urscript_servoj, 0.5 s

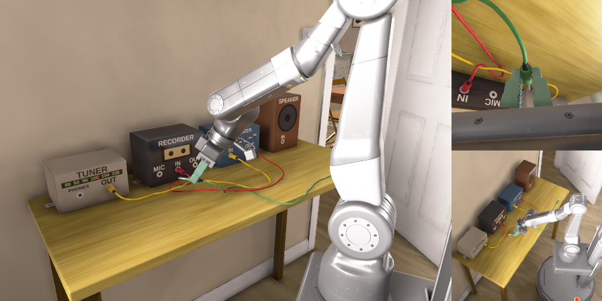R joints 5 12 109 18 30 -30, 483 -64 84, 51 11 -85, -20 98 1, 13. Torso joints 290. Camera 75 656 446, 38 -86 -33, -91 -41 1
servoj([0.0847, 0.2152, 1.8962, 0.3144, 0.5235, -0.5203])
rq_move(226)
set_torso([0.290])

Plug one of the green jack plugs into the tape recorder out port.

servoj([0.1317, 0.2572, 1.9177, -0.0307, 0.4167, 0.0534])
rq_move(255)
